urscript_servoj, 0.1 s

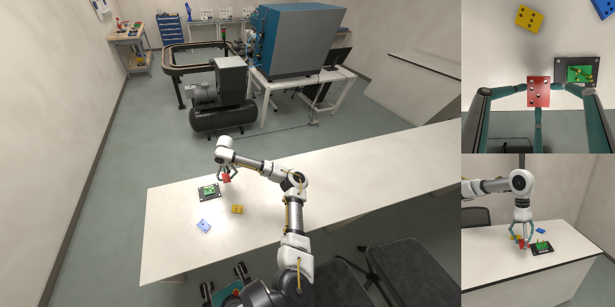R joints 97 44 -79 97 92 -102 4, 640 -225 99, 0 0 -100, 64 77 0, 55, tips 0 -33 199, 30 17 199, -29 17 199. Torso joints 268. Camera 145 -40 944, 59 -26 -76, -41 -91 0
servoj([1.6921, 0.7602, -1.3724, 1.7005, 1.6048, -1.7778, 0.0655])
rq_move(175)
set_thumb([0.000, -0.033, 0.199])
set_index([0.030, 0.017, 0.199])
set_middle([-0.029, 0.017, 0.199])
set_torso([0.268])

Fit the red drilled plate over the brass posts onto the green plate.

servoj([1.6932, 0.7015, -1.3600, 1.7093, 1.6104, -1.7914, -0.2849])
rq_move(197)
set_thumb([0.000, -0.024, 0.197])
set_index([0.018, 0.009, 0.196])
set_middle([-0.018, 0.011, 0.197])
